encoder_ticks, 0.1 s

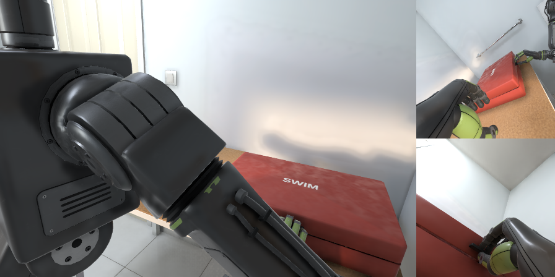R joints 25 50 -87 81 -104 -87 157, 454 -251 77, 96 25 -10, 10 0 99, 5, tips 15 39 123, 20 59 125, 4 60 125, -13 59 123, -27 56 109. L joints 50 92 -72 126 144 -20 -75, 373 224 201, 26 -39 -88, -47 75 -47, 42, tips 15 -18 124, 21 -75 125, 4 -75 125, -13 -76 122, -28 -77 110. Torso joints 465. Base. Camera -93 -436 501, 72 61 -33, 65 -76 4
2337,2612,1053,2967,868,1055,3837,5,15,39,123,20,59,125,4,60,125,-13,59,123,-27,56,109,2622,3089,1224,3483,3688,1817,1193,42,15,-18,124,21,-75,125,4,-75,125,-13,-76,122,-28,-77,110,465,0,0,2048

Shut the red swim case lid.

2328,2622,1051,2980,866,1047,3830,10,16,36,123,20,64,125,4,65,125,-13,66,123,-28,62,109,2622,3089,1224,3483,3688,1817,1194,42,15,-19,125,21,-75,125,4,-75,125,-12,-75,122,-28,-77,110,465,0,0,2048
